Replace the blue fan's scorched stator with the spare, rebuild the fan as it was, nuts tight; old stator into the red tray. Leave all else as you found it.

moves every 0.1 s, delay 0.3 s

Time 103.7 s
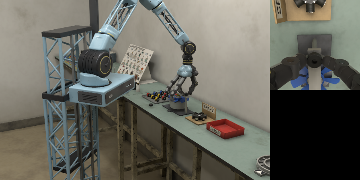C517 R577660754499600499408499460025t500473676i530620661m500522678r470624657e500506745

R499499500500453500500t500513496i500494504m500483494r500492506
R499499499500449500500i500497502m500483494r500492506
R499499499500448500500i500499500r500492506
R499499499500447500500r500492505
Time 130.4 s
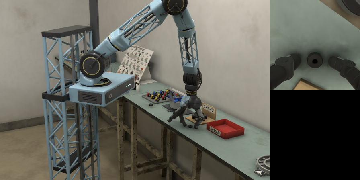C517 R576692700500600500417500555047t500463676i530621660m500533678r470620662e543518662

R500495500t500497502i500505495m500508503r500504496
R500486500t500494502m500513504
R500475500t500493502m500514503
R500465499t500496501i500504497m500506501
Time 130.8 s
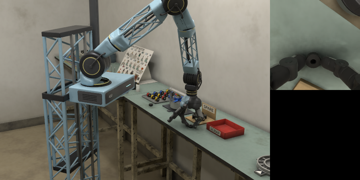C517 R576692700500600500417500555023t500473674i530617663m500519674r470618663e543518662

R501455499t500499500m500501500
R500449500m500498500
R499450500
R499455500
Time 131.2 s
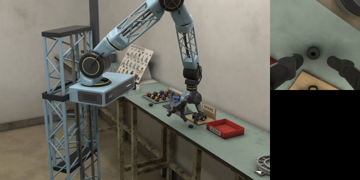C517 R576682700500600500417500555042t500467676i530624657m500532678r470624657e537512659

R500464500
R500474500
R500485500
R500494500
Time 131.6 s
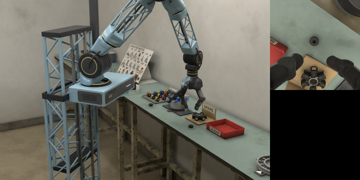C517 R576661700500600500417500555040t500467676i530625656m500531678r470624657e523500653

R500499500
hold
hold
Rt500497502m500503501
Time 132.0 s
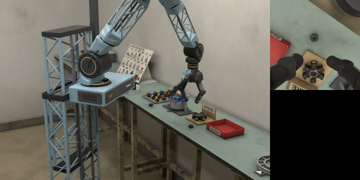C517 R576654700500600500417500555040t500467676i530625657m500530678r470624657e518497652

Rt500487504m500517504
Rt500460505m500539504
Rt500448501m500546501
Rt500456497m500543496
Rt500472495m500527495
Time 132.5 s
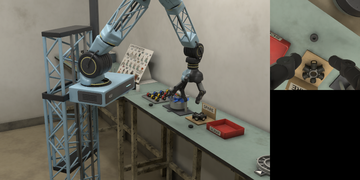C517 R576654700500600500417500555055t500461678i530625657m500540681r470624657e518497652

hold
Rt500492497
Rt500494497
R500499500t500501499m500497500
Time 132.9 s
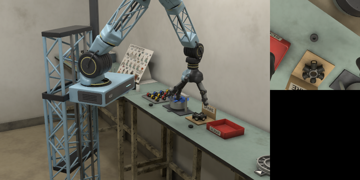C517 R576654700500600500417500555152t500413678i530625657m500588679r470624657e518497651

R500497501t500505499m500493499
R500496502500502500500t500509500m500490500
R499497504500503500500t500510499m500490499
R499499507500505500500t500510500m500490500
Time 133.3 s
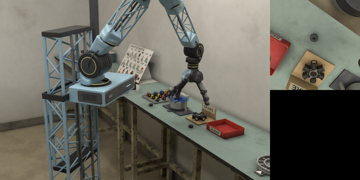C517 R576653700500600500417499555152t500409676i530625657m500588679r470624657e518497652

R499500509500508500500t500508500m500490500
R498500512500510500500t500507500m500490500
R498499514500511500500t500506500m500489500
R498499517500513500500t500507500m500489500
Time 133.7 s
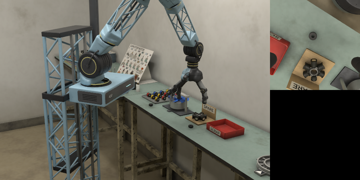C517 R576653702500600500420500560131t500421676i530625657m500575678r470624657e518496653

R498500519500516500500t500507500m500489500
R497500522500517500500t500508499m500488500
R497499524500518500500t500508499m500488500
R496499525500520500500t500508500m500488499
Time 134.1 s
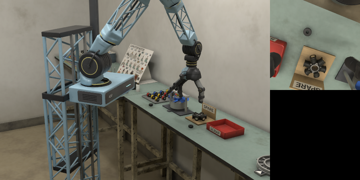C517 R575653709500600500433500574110t500429677i530625657m500562678r470624657e518495659

R496500524500521500500t500509500m500489493
R496500525501520500500t500509500m500489488
R497500525501520500500t500510500m500489485
R497500525500520500500t500510500m500490488
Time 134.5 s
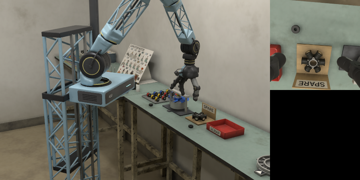C517 R574652719500600500456500590088t500437676i530625657m500548678r470624657e519494668

R497500526500520500500t500509497m500490493
R496500526500520500500t500510492m500496497
R496499525501520500500t500511487m500497499
R497499525501520500500t500511484m500496500
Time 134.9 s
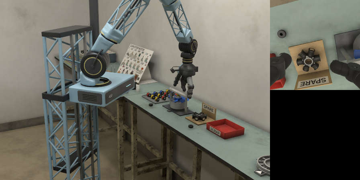C517 R573653730500600500485500599063t500448676i530625657m500533662r470624657e519494678

R497500525500520500500t500510488
R496500525500520500500t500509493
R496500525500520500500t500507498
R497499525500520499500t500496505i500499501m500497499r500499501
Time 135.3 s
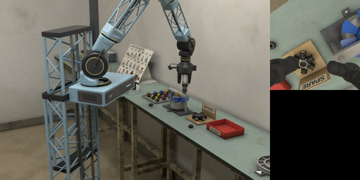C517 R572652741500600500516500599043t500462662i530625657m500528660r470624657e519494687

R497500525500520500500t500497504i500495505m500494498r500496504
R496500526501520500500t500497500i500499500m500501500r500501500
R496500525501521500500t500502498i500501499m500502501r500501499
R496500524500520500500
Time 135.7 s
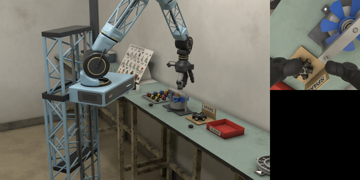C517 R570652751500600500545500589036t500467659i530625657m500525660r470624657e518495697

R496500524500519500500
R497500523500518500500t500504499
R498500520500516500500t500504500r500503497
R498501518501514499500r500503497
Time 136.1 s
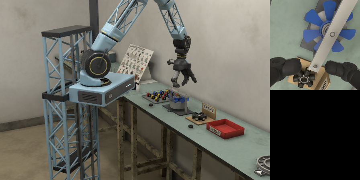C517 R569653762500600500569500572036t500467658i530625657m500526660r470621660e517496706

R498503515501512499500
R498506511500509500500t500501500r500503497
R499509508500507500500r500503497
R499511506500505500500r500503497
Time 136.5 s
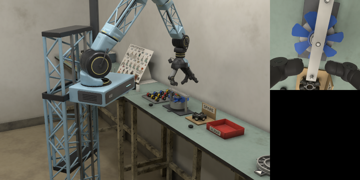C517 R568653771500600500584499554033t500470658i530625657m500526660r470619662e515497713

R499511504500503500500r500507494
R499511502
R500511500
R500510499r500503497
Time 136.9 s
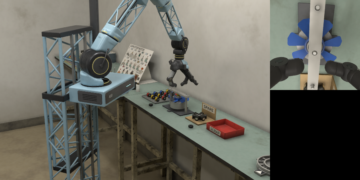C517 R568657774500600500589500545032t500471658i530625657m500526660r470617663e516500718

R500509500
R500509500
R500509500
R500508499
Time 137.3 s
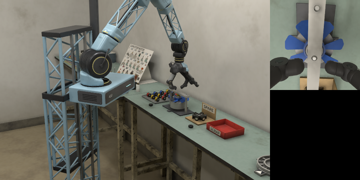C517 R568662774500600500589500545032t500471658i530625657m500526660r470624658e518502720

R500506500
R500504500
hold
hold
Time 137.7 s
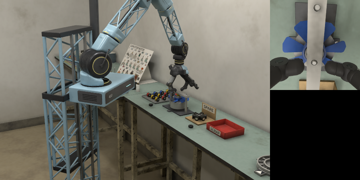C517 R568665774500600500589500545032t500471658i530625657m500526660r470624657e520504722

hold
Rt500504500m500496500
Rt500505500m500495500
Rm500495500
Rt500504500m500495500
Rt500503500m500495500
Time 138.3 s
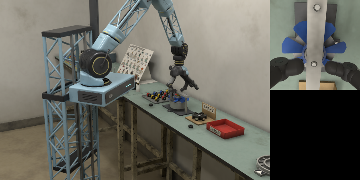C517 R568666774500600500589500545031t500471658i530625657m500526660r470624657e520505722

Rt500503500m500495500
Rt500504499m500495500
Rt500501499m500497499
Rt500504497i500495505m500492495r500495504
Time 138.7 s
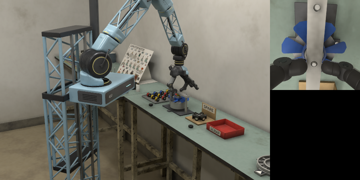C517 R568666774500600500589500545020t500476659i530625657m500519660r470624657e520505722

Rt500508495i500493506m500486492r500493506
Rt500509495i500493506m500484491r500493506
Rt500511494i500492506m500483491r500492506
R499497499i500492506r500492506
R500494499i500492506r500492506
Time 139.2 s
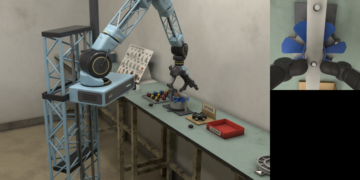C517 R568666774500600500589500545018t500477658i530622660m500518661r470621660e520505722

R500490499i500492505r500492505
R500487499i500492505r500492505
R500486500i500492505r500492505
R500485500i500492505r500492505
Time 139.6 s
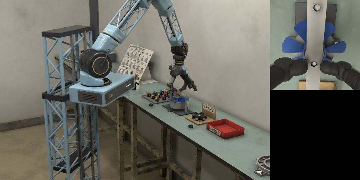C517 R568665774500600500589500545018t500477659i530612667m500518661r470612667e520504722

R500484500
R500483500
R500487500
hold
